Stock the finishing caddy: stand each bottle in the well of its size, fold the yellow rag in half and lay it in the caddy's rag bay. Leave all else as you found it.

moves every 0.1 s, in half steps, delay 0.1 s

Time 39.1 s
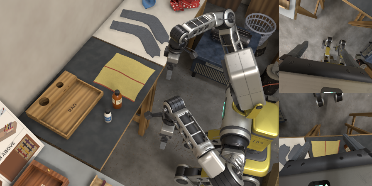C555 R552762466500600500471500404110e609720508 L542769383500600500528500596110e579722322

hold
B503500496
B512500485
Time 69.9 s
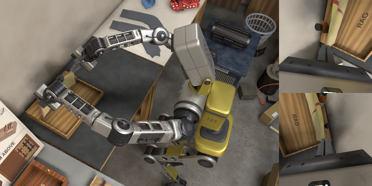C555 R435782472440580501427445541002e535742499 L408783424453584527573554458003e495746373

R532534483494500490500 L530536482494500490500
R535530481493500487500 L536530479494500490500
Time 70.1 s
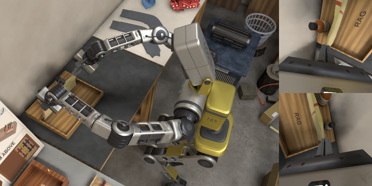C555 R438786470443582499426448542002e536741501 L411787422456586525575551457003e496747370

R535532481491500486500 L537530481493500487500
R535534481491500486500 L535532481493500487500
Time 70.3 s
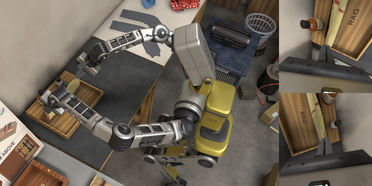C555 R441788468446584497424452543002e536741501 L414789421459588524576548456003e496747368

R535532481493500487500 L533532481493500487500
R534530480493500487500 L533532481493500487500
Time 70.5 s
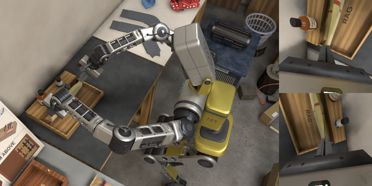C555 R445792466450586494422457545002e536740503 L418793419463590521578543455003e497747366

R530532482493500487500 L530532482493500487500
R528534486493500487500 L529532484493500487500
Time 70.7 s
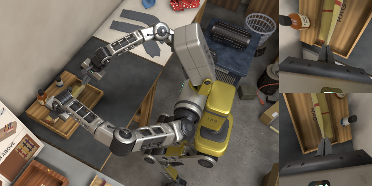C555 R450796464455589492419463546002e536741504 L422797416468593518581537454003e498748363

R525534486495500488500 L525534486492500489500
R524532486494500490500 L524534486494500490500
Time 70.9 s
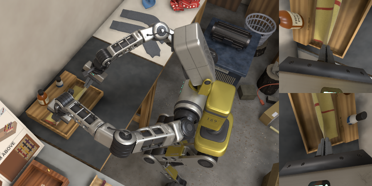C555 R452800462459591490418468547002e536741505 L425801415472595516582532453003e498748363

R523534487494500490500 L523534487495500488500
R522534489494500490500 L522534489495500488500
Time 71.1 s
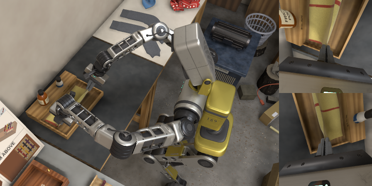C555 R455804461462592488417472548002e536742506 L428804413476596514583528452003e498749362

R519532490494500490500 L519532490494500490500e501498503
R516528491494500490500 L517528489493500492500e501496503
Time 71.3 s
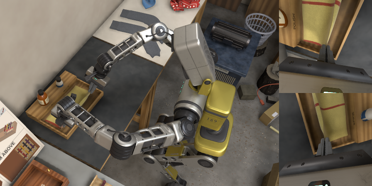C555 R457808459466593486416476548002e535744507 L430808412480597512585523452003e498749362

R514522491496500491500 L513520493497500494500
R509512496 L507514495498500495500
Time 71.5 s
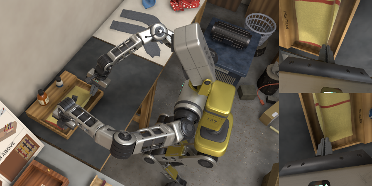C555 R459810459469594484415480549002e535745507 L431810411482598510585520451003e498749362

hold
hold
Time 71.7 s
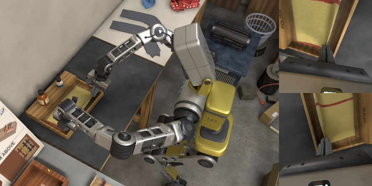C555 R459811458469594484415481549002e534745507 L432811411483598510585519451003e498749362

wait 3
L499500502
hold
L499500502
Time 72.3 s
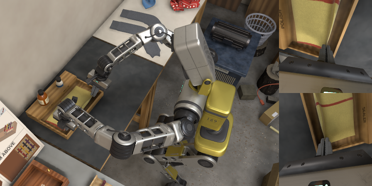C555 R459811458469594484415480549002e535745507 L432811411483598510585519451003e498749362

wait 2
R500498500500500500518 L500498500500500500517
R500496500 L500496500
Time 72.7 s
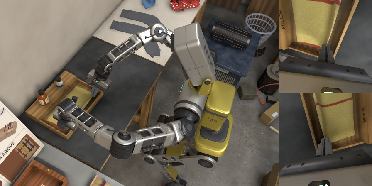C555 R459810458469594484415480549002e535745507 L432811411483598510585519451003e498749362

R500496500 L500494500
R500494500 L500494500
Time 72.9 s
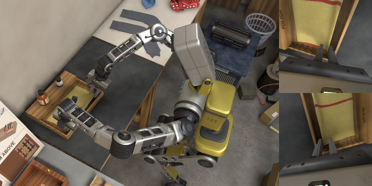C555 R459810458469594484415480549020e535745507 L432811411483598510585519451020e498749362

R501484498 L501484498
R503472499500500500503 L504472497500500500503
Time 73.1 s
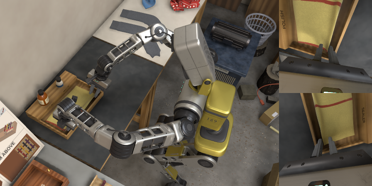C555 R459810458469594484415480549020e535745507 L432810411483598510585519451020e498749362

R505458498 L505458496
R508444498500500500526 L506444494500500500526
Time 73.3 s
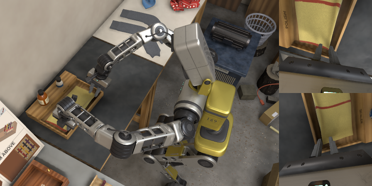C555 R459807458469594484415480549023e535744507 L432807411483598510585519451023e499748362

R513430500e522462498 L506430489
R520420506500500500529 L505420482500500500530
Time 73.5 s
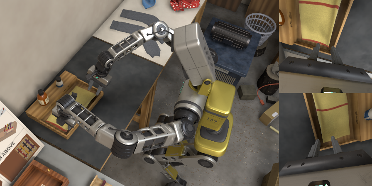C555 R460801458469594484415480549050e537741507 L432801410483598510585519451049e500746362

R522418510 L503418477
R520422509500500500512 L502422479500500500512
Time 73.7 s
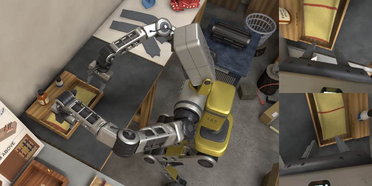C555 R463789459469594484415480549079e541734508 L433790407483598510585520451079e502742361

R514442508 L501440485
R509464505 L501464489
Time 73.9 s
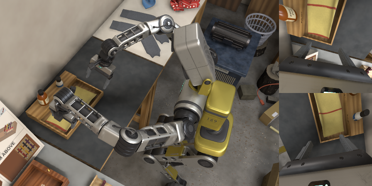C555 R465781460469594484415480549090e543731508 L433782405483598510585520451090e503740362

R504484502 L500484496
hold
